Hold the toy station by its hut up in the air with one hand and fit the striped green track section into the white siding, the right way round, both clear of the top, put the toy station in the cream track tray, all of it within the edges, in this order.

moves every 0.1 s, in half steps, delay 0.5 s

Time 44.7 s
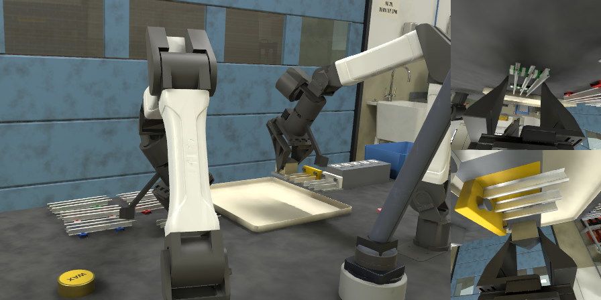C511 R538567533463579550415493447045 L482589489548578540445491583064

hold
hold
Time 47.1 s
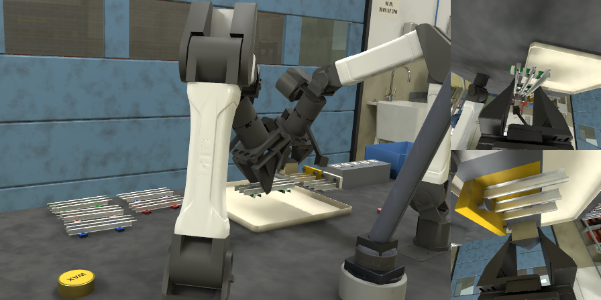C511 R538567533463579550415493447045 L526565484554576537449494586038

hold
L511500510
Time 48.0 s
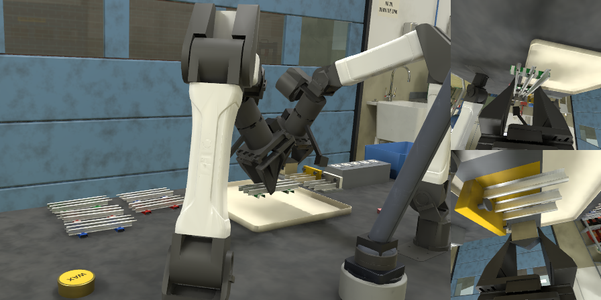C511 R538567533463579550415493447045 L528566485554576536450494586038

hold
hold
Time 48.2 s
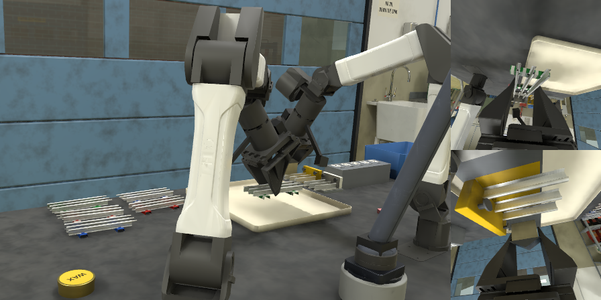C511 R538567533463579550415493447045 L531567486552577536449494586038

hold
hold
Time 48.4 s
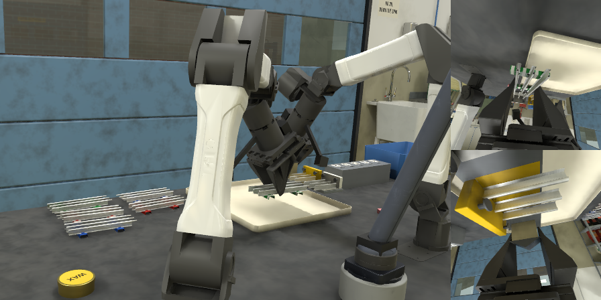C511 R538567533463579550415493447045 L534567488552577536449494586038

L504498506
hold
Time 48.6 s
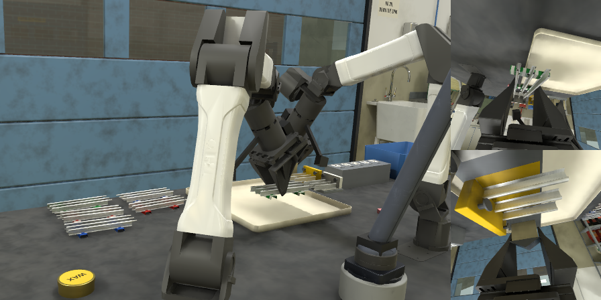C511 R538567533463579550415493447045 L535567488552577536449494586038

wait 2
L502498505502498501500
R497490501500504504500 L501498507
R497488501499506506500
L504496506
R497488501502504505500
R496490500502504505500 L504496506503500499500
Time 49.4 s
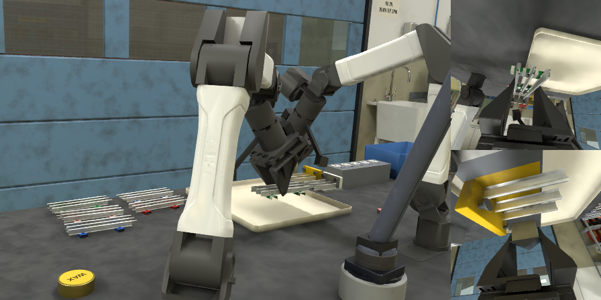C511 R538567533463579550415493447045 L535567488552578536449494586038

hold
L504498504
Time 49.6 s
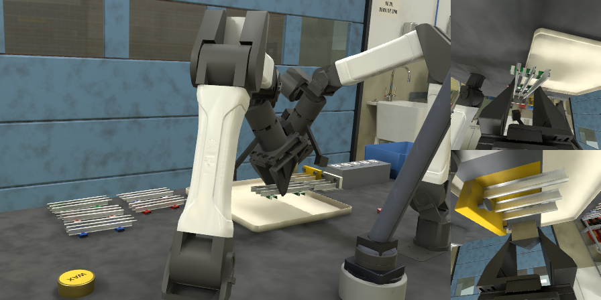C511 R538567533463579549415493448045 L535567488551578537448494585038

hold
hold
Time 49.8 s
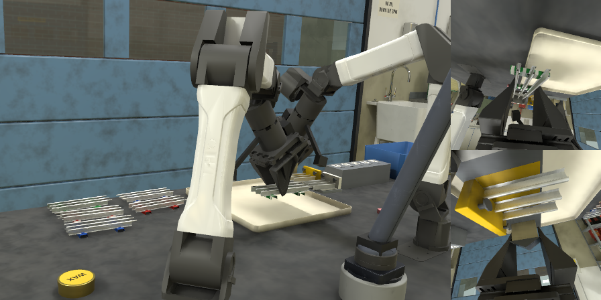C511 R538567533463579549414492449045 L534567488551578537448494585038

hold
hold
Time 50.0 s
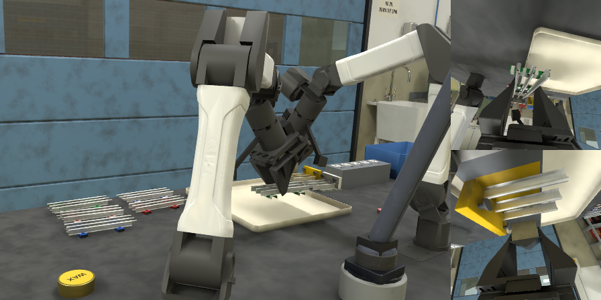C511 R538567533463578550414492450045 L534567488551578537448494585038

hold
L503498504
L503500504
L504500506
L505498507
L505496507
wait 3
